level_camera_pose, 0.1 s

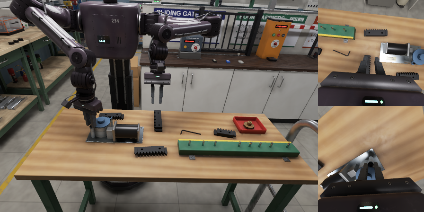R -270 507 631, 0 100 0, -91 0 42, 19. L 9 418 696, 1 93 -37, -100 0 -2, 22. Base. Camera 587, 2 54 84, 100 -5 0
R432627408500600500409500542019 L502605424501593463400500498022 B500500500

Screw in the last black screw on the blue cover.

R432627408500600500400500495019
